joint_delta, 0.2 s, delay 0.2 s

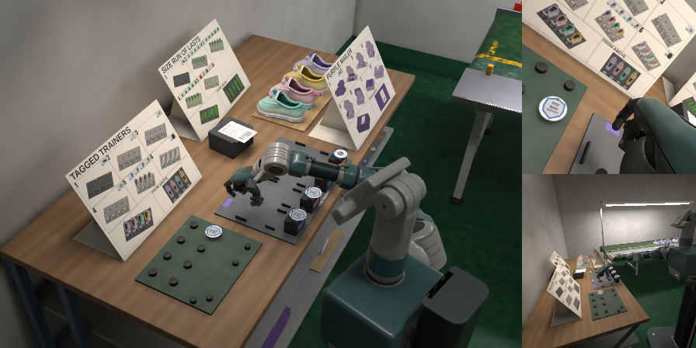R joints 60 47 -54 96 52 -72 30, 629 -186 915, 0 0 -100, 98 19 0, 34, tips 15 13 111, 15 81 112, 6 43 74, -10 40 66, -21 39 60. Torso joints 649. Base. Camera -296 718 2115, 52 -55 -65, -72 -69 0

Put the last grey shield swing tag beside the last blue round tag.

R506369460445392480591500t500500500i500499500m500500500r500500499l500500500 B500500500
